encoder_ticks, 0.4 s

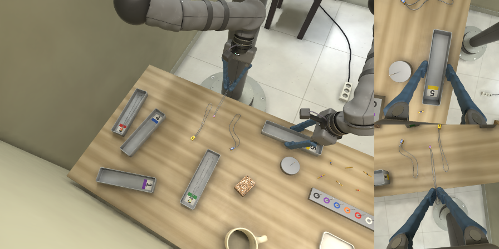R joints 90 37 -116 133 -159 107 104, 409 -179 57, 32 -22 -92, -58 -82 0, 1. L joints 78 2 -98 36 139 -92 112, 633 -3 24, -20 -29 -93, -82 57 0, 49. Camera 874 -354 772, -43 0 -90, 14 99 -7
3069,2464,733,3560,244,3263,3227,1,2941,2075,936,2455,3627,1001,3317,49

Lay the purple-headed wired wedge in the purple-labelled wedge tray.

3097,2484,750,3558,278,3263,3193,0,2941,2075,936,2454,3627,1000,3318,39
